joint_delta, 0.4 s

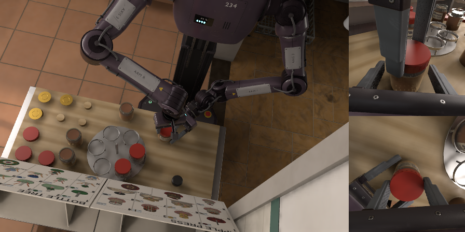R joints 78 26 -104 102 -73 -15 142, 396 -73 969, 0 0 -100, 39 -92 0, 58. L joints 22 30 -97 94 40 -15 -146, 395 -72 928, 71 -61 -34, -65 -76 0, 79. Torso joints 902. Base. Camera 953 -112 2227, -44 4 -90, -17 98 13

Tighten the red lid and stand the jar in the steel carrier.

R556502479531500541530487 L487540487554527498475500 B500500500
